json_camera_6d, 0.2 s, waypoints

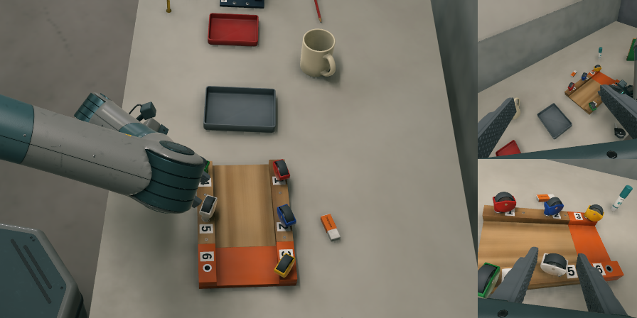R -84 62 1537, 75 57 34, -22 70 -68, 58. L -220 -500 1401, 68 70 19, -54 67 -51, 128. Camera 1392, 3 -58 -81
{"right": {"position": [-0.084, 0.062, 1.537], "rotation": [0.627, -0.432, -0.648, -0.225, 0.696, -0.682], "gripper": 0.058}, "left": {"position": [-0.220, -0.500, 1.401], "rotation": [0.485, -0.247, -0.839, -0.544, 0.666, -0.510], "gripper": 0.128}}

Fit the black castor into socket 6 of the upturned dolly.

{"right": {"position": [-0.116, 0.048, 1.551], "rotation": [0.722, -0.644, -0.252, 0.087, 0.446, -0.891], "gripper": 0.058}, "left": {"position": [-0.220, -0.500, 1.402], "rotation": [0.484, -0.247, -0.839, -0.544, 0.667, -0.510], "gripper": 0.128}}
